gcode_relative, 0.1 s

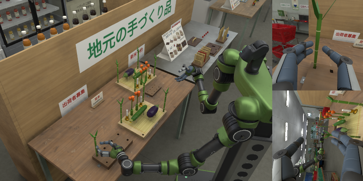R 346 -468 308, 76 66 -3, 10 -16 -98, 75, tips 0 -47 145, 12 45 147, -12 45 147. L 800 179 155, 96 -26 -5, -26 -96 0, 24, tips 0 21 145, 12 -20 147, -12 -20 146. Base. Camera 465 1050 1372, 10 -76 -64, -99 -16 3

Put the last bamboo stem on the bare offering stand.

T1 G91 G1 X0.0 Y0.0 Z0.0 A0.0 B0.0 C0.0 S75.6
T2 G91 G1 X2.4 Y-1.4 Z-0.5 A0.0 B0.0 C0.0 S24.0
